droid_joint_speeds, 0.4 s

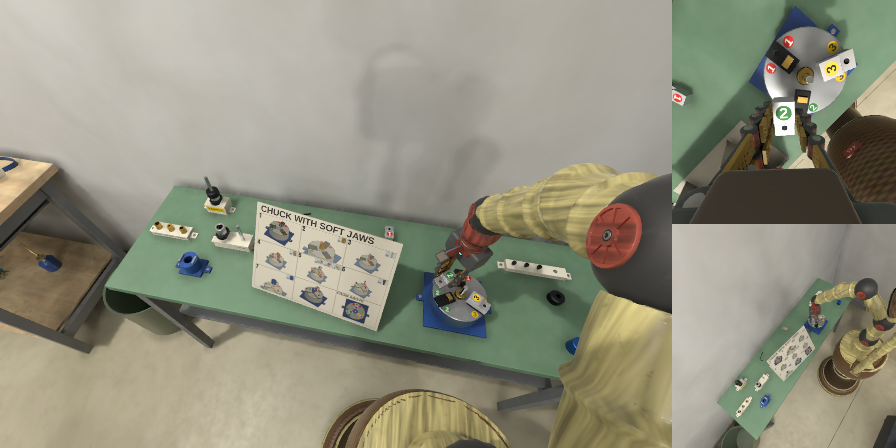R joints 3 -1 38 106 2 36 46, 480 -17 161, 1 2 -100, -77 -64 -2, 30. Torso joints 320. Base. Camera 47 207 922, 58 12 -81, 21 -98 0

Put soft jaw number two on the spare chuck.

[0.10, 0.03, 0.11, 0.07, -0.02, -0.21, 0.21, 0.87, 0.000, 0.000, 0.000, 0.000]
